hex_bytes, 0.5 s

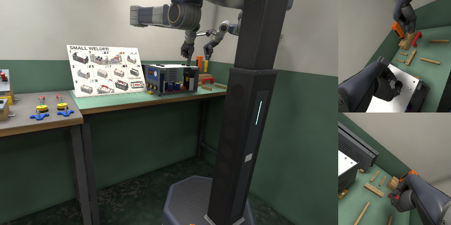R 281 67 1399, 0 100 0, -55 0 84, 0, tips 12 38 123, 19 47 124, 7 44 68, -10 41 61, -21 40 55. L 132 86 1240, 0 100 0, 6 0 -100, 8, tips 15 -31 124, 15 -64 125, 7 -44 74, -10 -40 66, -22 -39 60. Base. Camera 1104, 2 34 94, 100 -5 0

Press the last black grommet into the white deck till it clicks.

800800800800800800FFF8008008008008008008008008008008008008008008008017EC80E8167F6800FF18037D3800802845802800800800800800800800800800800800800
